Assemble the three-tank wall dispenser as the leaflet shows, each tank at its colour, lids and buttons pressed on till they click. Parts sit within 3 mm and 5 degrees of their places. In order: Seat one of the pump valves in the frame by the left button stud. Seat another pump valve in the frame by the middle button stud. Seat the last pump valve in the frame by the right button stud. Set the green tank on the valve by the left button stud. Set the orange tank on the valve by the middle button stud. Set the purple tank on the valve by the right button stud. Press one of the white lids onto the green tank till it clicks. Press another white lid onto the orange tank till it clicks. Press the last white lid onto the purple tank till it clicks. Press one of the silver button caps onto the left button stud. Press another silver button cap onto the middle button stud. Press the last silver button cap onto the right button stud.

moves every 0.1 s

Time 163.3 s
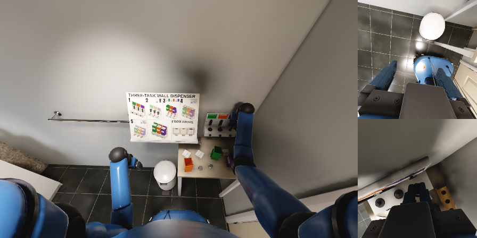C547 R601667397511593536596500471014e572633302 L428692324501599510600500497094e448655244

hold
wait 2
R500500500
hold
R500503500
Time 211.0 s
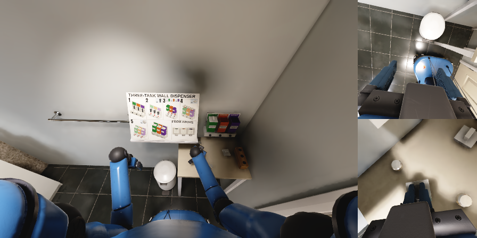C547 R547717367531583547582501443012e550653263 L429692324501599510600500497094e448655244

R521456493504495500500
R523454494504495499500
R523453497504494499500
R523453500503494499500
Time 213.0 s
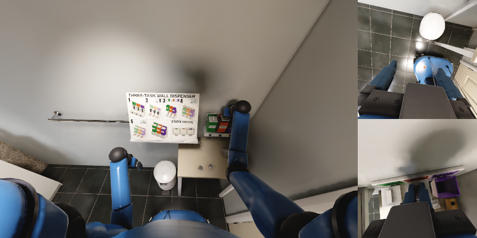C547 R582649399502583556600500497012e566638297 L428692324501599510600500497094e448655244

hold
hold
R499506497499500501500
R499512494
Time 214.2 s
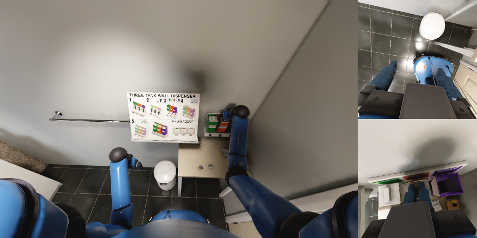C547 R582652399502580559600499497013e566640295 L429692325501599510600500497094e449655245

R501505498
R501499498
R500497498
hold
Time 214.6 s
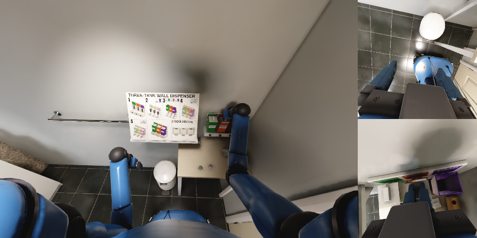C547 R581652397501583555600501497013e566639294 L428691324501599510600500497094e448655244

hold
hold
R500495501
R501492502
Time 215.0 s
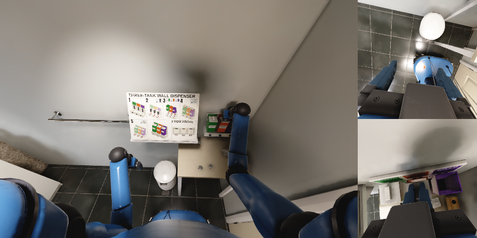C547 R581651397501583556600500497013e566639295 L428691324501599510600500497094e448655244

R501492504500500499500
R501495506501500499500
R500497504
hold
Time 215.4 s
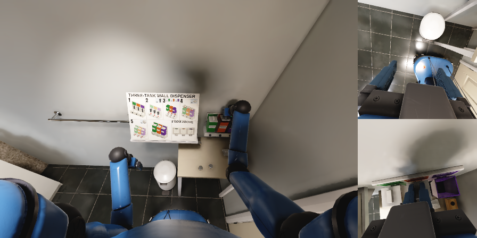C547 R582648399502583556600500497013e566638297 L428691324501599510600500497094e448655244

hold
hold
hold
R500500500503500500500
R499500499507500500500
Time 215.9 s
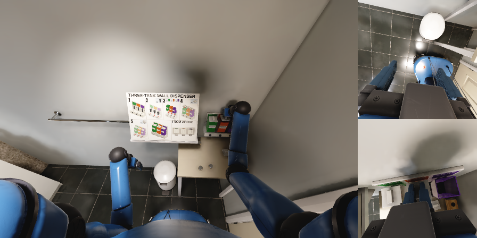C547 R581649399502581559600500497013e566638296 L428691324501599510600500497094e448655244

R499499498509500500500
R500498498509500499500
R500498498508500499500
R500499499505500500500
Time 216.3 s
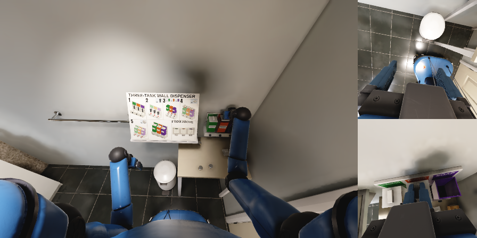C547 R581648398503573568600499497013e565643290 L428691324501599510600500497094e448655244

R500500500502500500500
R500500500501500500500
hold
hold
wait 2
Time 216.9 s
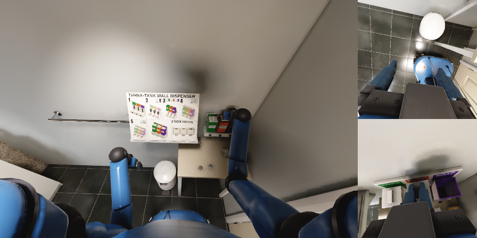C547 R581648398503572569600500497013e565643288 L428691324501599510600500497094e448655244

R500506501
R500514502500501500500
R500519501
R500520500
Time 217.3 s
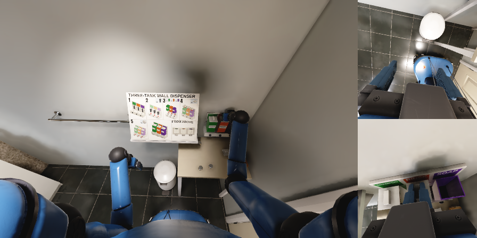C547 R581653399503572570600500496013e564644287 L428691324501599510600500497094e448655244

R500522499
R500530499
R501532500
R501531501
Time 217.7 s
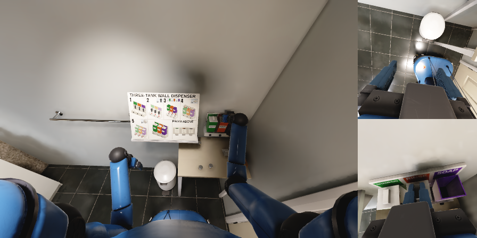C547 R582653401504568573600499496013e565645288 L429692325501599511600499497094e450655247

R501526501
R501519501
R501510501
R500502500
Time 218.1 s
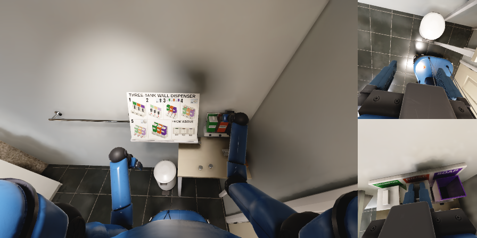C547 R582653399503570572600500496013e564645286 L429692324501599510600500497094e449655245

R500497499
R500494499
R500493498
hold
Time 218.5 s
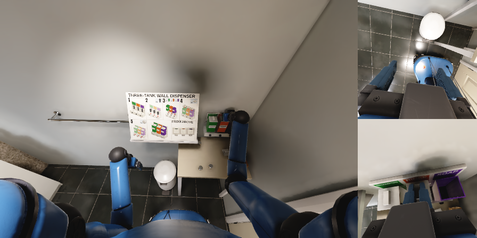C547 R581651398503572570600500496013e564644287 L428691324501600510600500497094e448655244

hold
hold
hold
R500504499
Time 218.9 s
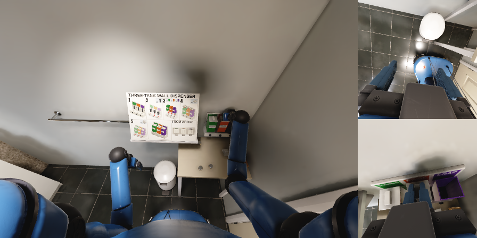C547 R581651399503571570600499496013e564644287 L428691324501599510600500497094e448655244

R500506498499500500517
R500503498499500500500
hold
hold
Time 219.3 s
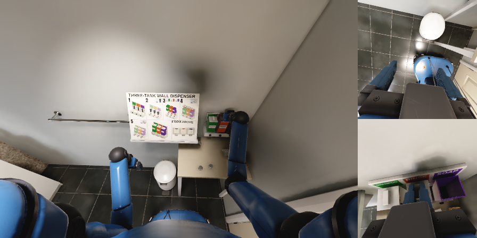C547 R581653399503571570600500496013e564644286 L428691324501599510600500497094e448655244

hold
hold
R500499500
R500491500
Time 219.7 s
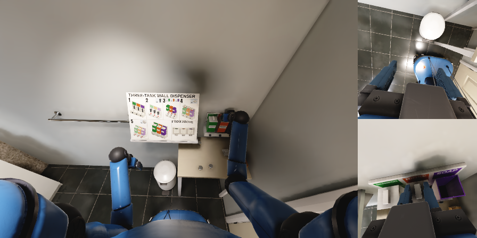C547 R581652398503572569600500496030e564644287 L428691324501599510600500497094e448655244

R500483500499501501505
R500485498498504503500
R501491495496508504500
R503494490494512505500
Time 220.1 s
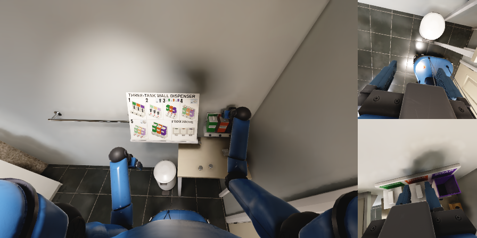C547 R582647397505574567599503490035e565642290 L428691324501599510600500497094e448655244

R504497485493515506500
R505502481494516506500
R506505477494516505500
R507510475494516504500
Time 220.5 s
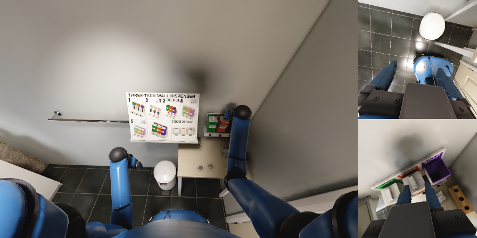C547 R584647389513581557593509466035e564643290 L428691324501599510600500497094e448655244

R508515475495517503500
R508520477496517503500
R508524479496517503500
R508530482495517503500
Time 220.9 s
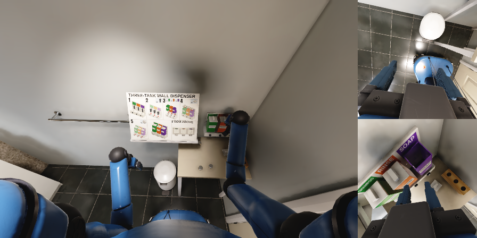C547 R587656379522586547581511442035e562646284 L428691324501599510600500497094e448655244

R508535485495517503500
R508539489496517503500
R508543492496517504500
R509546493495517504500
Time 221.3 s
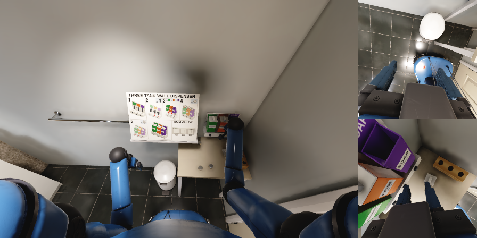C547 R591673374528590534562510422035e561648280 L428691324501599510600500497094e448655244

R509547495495517504500
R509548496495517504500
R510549495495516504500
R511549495496516504500
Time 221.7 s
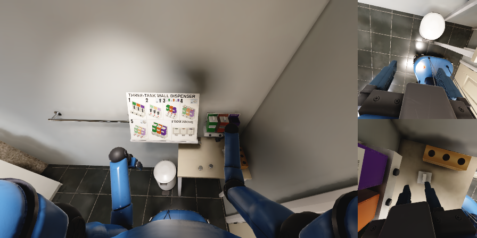C547 R595695371529594519539506408035e563646282 L428691324501599510600500497094e448655244

R511547495496516504500
R509542496496515503500
R507535497497512502500
R505525498497509501500
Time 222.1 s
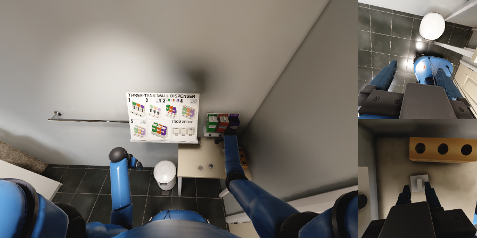C547 R599714370528596506517502401035e565642290 L428691324501599510600500497094e448655244

R504515499498506501500
R502507500
hold
hold
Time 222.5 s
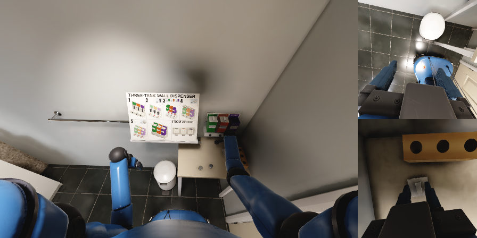C547 R601718370527596503512500401035e567640293 L428691324501599510600500497094e448655244

hold
R500507500500501500500
R500514500
R500516500
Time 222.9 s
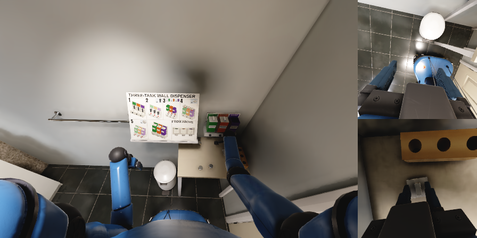C547 R601722370527596503511500401035e567639295 L428691324501599510600500497094e448655244

R500515500
R499509499
hold
hold
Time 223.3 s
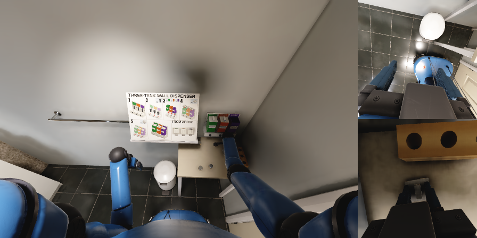C547 R600726369527596503511500401035e567638296 L428691324501599510600500497094e448655244

R500499500500500500465
hold
hold
hold
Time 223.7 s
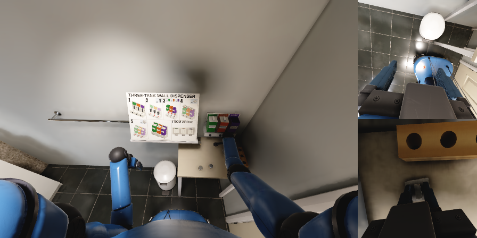C547 R600726370527596503511500401022e567638296 L428691324501599510600500497094e448655244

hold
hold
R500498500
R500488500500498500500
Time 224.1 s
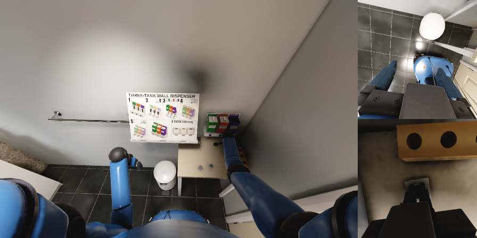C547 R600725370527596503511500401012e567638296 L428691324501599510600500497094e448655244

R500475499500495500500
R501462497501490499500
R501453495501485498500
R501450494501483498500
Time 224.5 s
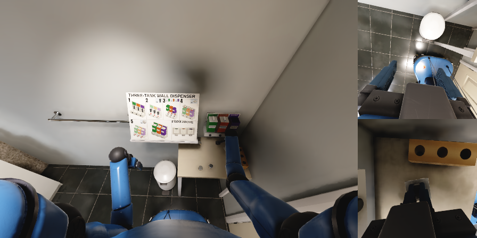C547 R601710369528596508526501403012e565644286 L428692324501599510600500497094e448655244

R501449496501482498500
R501449499501482498500
R501449502501482498500
R500450504501481499500
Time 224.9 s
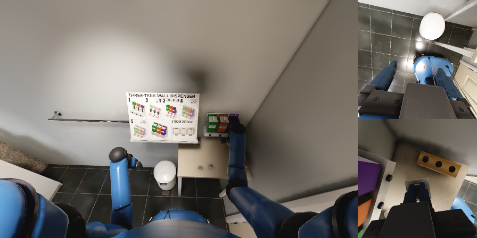C547 R601687368527595518551502414012e565647281 L428691324501599510600500497094e448655244

R500451505501481500500
R501452507501482500500
R502455509501482500500
R501459511501482500500
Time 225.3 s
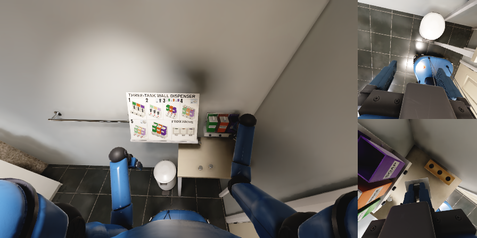C547 R601666371520594527574503432012e568644286 L428691324501599510600500497094e448655244

R501463513501482500500
R501468516501482500500
R501474518500482500500
R501481520500482500500
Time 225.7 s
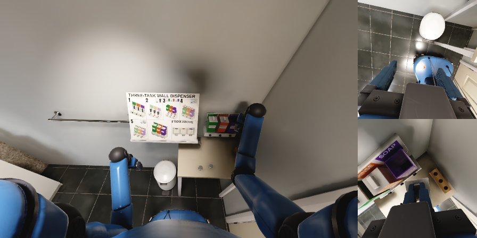C547 R602652378512594532589504456012e572638294 L428691324501599510600500497094e448655244

R501486523499483499500
R500492526498483498500
R498496528497483499500
R498500527497485499500
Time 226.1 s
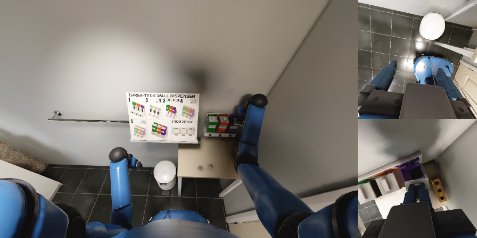C547 R601648389505595531598501481012e576630304 L428691324501599510600500497094e448655244

R498503524497487499500
R498504518497490499500
R499502512498494500500
hold
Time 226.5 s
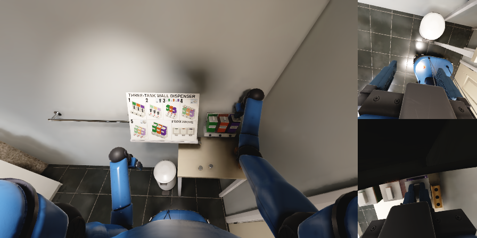C547 R601649398501596527600500496012e577622311 L428692324501599510600500497094e448655244

R500499501
hold
hold
R500507499
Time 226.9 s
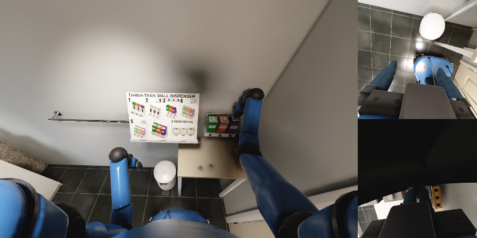C547 R601649398501596528600500497012e577622311 L428691324501599510600500497094e448655244

R500514499500499499500
R500518499
R500519500
R500523499
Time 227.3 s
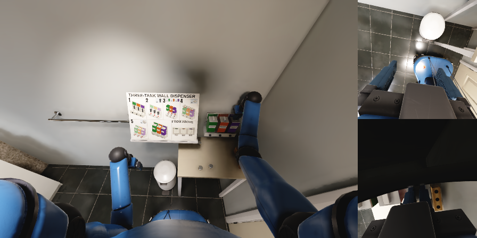C547 R601654399501596528600499497013e577624311 L429691324501599510600500497094e449655244

R500530499
R500532499
R500531499
R500525499
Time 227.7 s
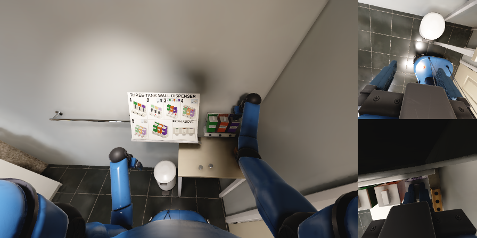C547 R602654401503595532600498497013e578625312 L429692325501599511600499497094e450655246

R500518499
R500510499
R500502499
R500497498
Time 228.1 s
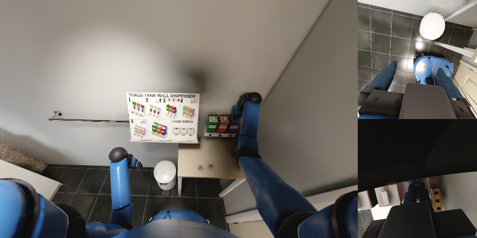C547 R601654398502595530600499497013e577624309 L429691324501599510600500497094e448655244

R500494498
R500493498
hold
hold
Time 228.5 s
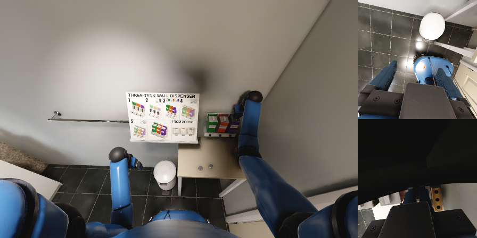C547 R601652398501596529600499497012e577623310 L428691324501599510600500497094e448655244

hold
hold
R499503498
R499505497499500501517
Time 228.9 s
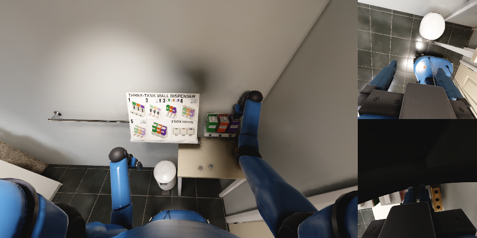C547 R601653398501596529600499497012e577624310 L428691324501599510600500497094e448655244

R500504497
R500502498498500500500
hold
hold
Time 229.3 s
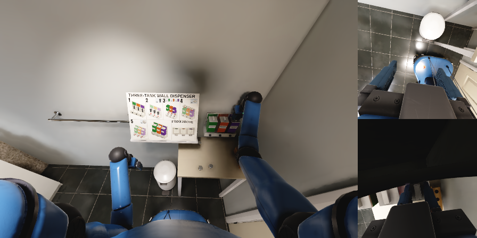C547 R601654398501596528600500497029e577624310 L428691324501599510600500497094e448655244

hold
R500498500
R500488500
R499478499501500499524
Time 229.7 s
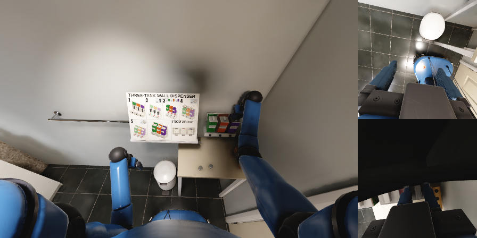C547 R601652398501596527600500497029e577623310 L428691324501599510600500497094e448655244

R496475495502500496500
R492477490503501492500
R487485484505502487500
R482494478505503484500
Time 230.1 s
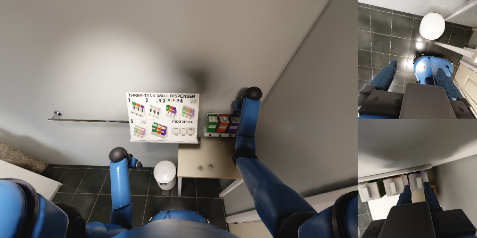C547 R597642394513594532599488495039e572627308 L428691324501599510600500497094e448655244

R477504473505504485500
R475514471504504488500
R474525470501504492500
R473533470498504497500
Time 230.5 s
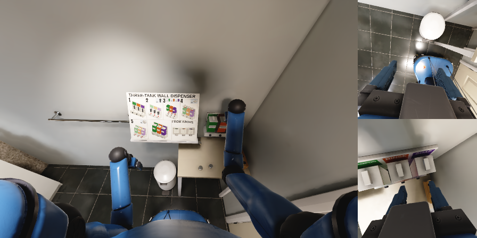C547 R587648381532588536595470488053e561640294 L429691324501599510600500497094e449655244

R474539472495504502500
R475542474493504506500
R475544475491504509500
R475545476490504510500
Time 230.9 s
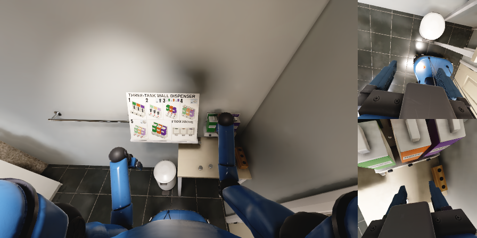C547 R575666369527593525596476485053e556647282 L428691324501599510600500497094e448655244

R475545477488503511500
R475545476487503513500
R475545476486503513500
R475544475486503511500
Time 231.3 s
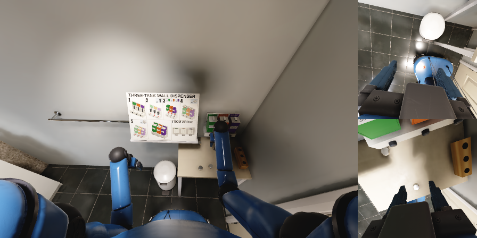C547 R564687359511599505598490483053e556649278 L428691324501599510600500497094e448655244

R474542475485502510500
R474541475485502509500
R473540474485502508500
R473539473484501506500
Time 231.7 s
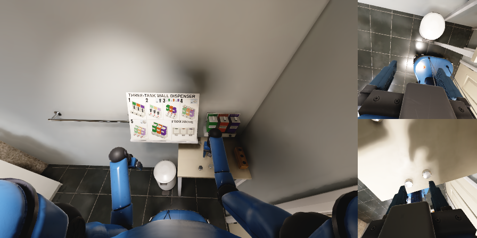C547 R552706347497598482598499481053e555649278 L428691324501599510600500497094e448655244

R475534475485501504500
R479528479487501503500
R485520485491501502500
R490513490494501501500
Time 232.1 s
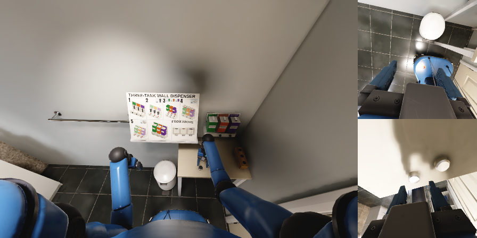C547 R543719338493593463598500480053e553647281 L428691324501599510600500497094e448655244

R495506494
R499501499
hold
hold
